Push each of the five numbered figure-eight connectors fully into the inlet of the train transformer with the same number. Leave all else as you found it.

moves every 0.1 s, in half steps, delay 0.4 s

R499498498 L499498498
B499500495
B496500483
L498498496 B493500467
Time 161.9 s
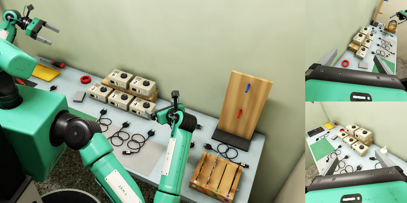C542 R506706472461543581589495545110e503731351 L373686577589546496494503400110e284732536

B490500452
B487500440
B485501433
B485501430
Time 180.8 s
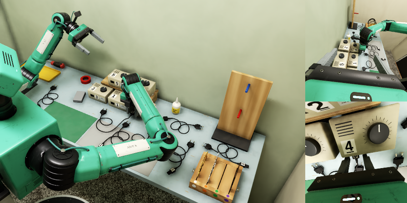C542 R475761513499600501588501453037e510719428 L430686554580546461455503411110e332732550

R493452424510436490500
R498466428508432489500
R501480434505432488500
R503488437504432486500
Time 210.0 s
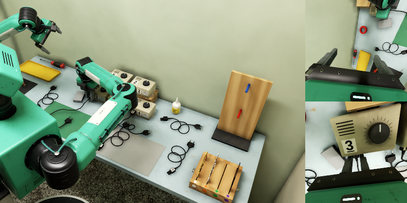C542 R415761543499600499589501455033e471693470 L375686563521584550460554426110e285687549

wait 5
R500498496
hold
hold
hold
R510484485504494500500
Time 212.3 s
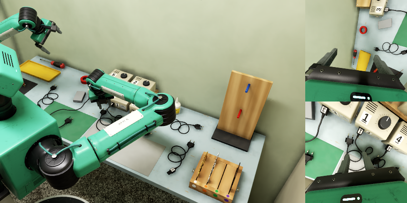C542 R444745508506597524596488525037e510679435 L375686563521584550460554426110e285687548

R597500409487436480500
R595502410483436482500
R593506411480436484500e510504374
R593508411479434486500e499502380
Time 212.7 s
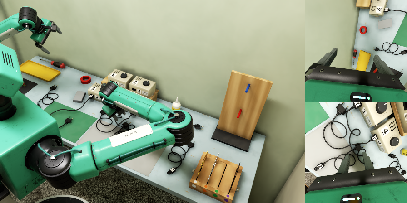C542 R464744490511595530570472565037e522675409 L375686563521584550460554426110e285687548

R594508413476434490500
R594510413474436494500
R592512414475436495500
R590514418476438497500
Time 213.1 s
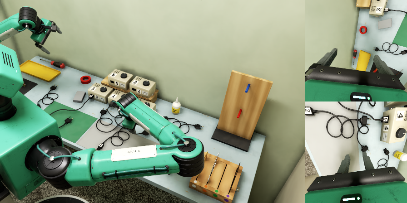C542 R481744473511596527534471590037e526676380 L375686563521584550460554426110e285687548

R584520421478442501500e485514442
R575528428481450503500e486510453
R564536438486460503500
R552540449491472505500
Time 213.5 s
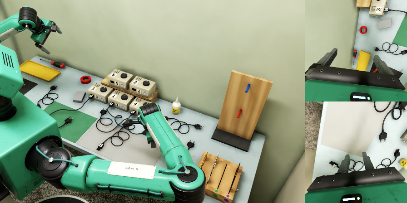C542 R501747455507599515486486598037e524679357 L375685563521584550460554426110e285687548

R536534465495482503500
R523522479496490502500
R510510490
R503500496500498500500
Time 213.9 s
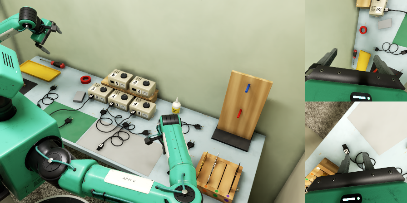C542 R520753438502600503446499584037e521682345 L375686563521584550460554426110e285687548

hold
hold
R497498499
hold
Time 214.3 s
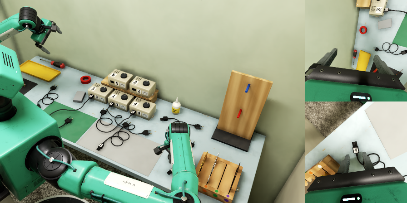C542 R526759432500600500439500579037e520685342 L375685563521584550460554426110e285687548

R496500502
hold
R497498499
hold
hold
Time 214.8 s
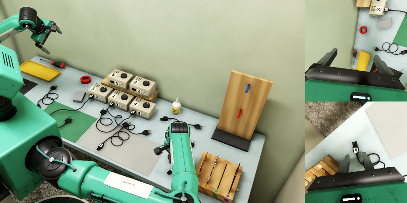C542 R526758432500600500439500579037e520685342 L375685563521584550460554426110e285687548

hold
R497508499500502500491
R499520498
R499530498
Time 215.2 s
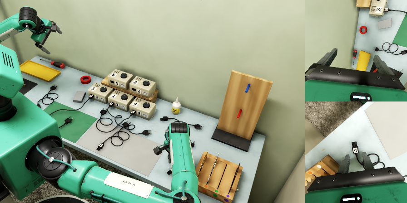C542 R525759433500600500439500579037e520685342 L375685563521584550460554426110e285687548

R499534498
R499528498499500498500
R499516498
R497506499
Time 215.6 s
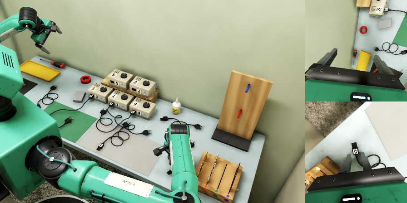C542 R525761433500600500439500579028e520685342 L375686563521584550460554426110e285687548

hold
hold
R499498498500500500471
hold
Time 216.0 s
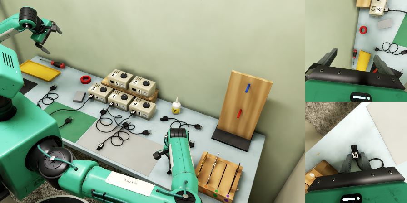C542 R525767432500600500439501580028e521686344 L375686563521584550460554426110e285687548

hold
hold
hold
hold
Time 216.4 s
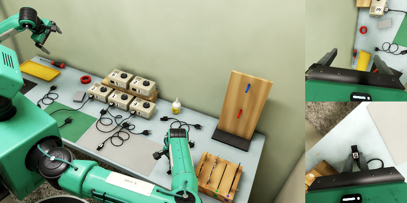C542 R525767432500600500439501579019e521686344 L375685563521584550460554426110e285687548

hold
hold
hold
R501498497
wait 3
R498476501501506497500
R496450502503512494500
R482420509509526491500
R463404520515542490500e493476488
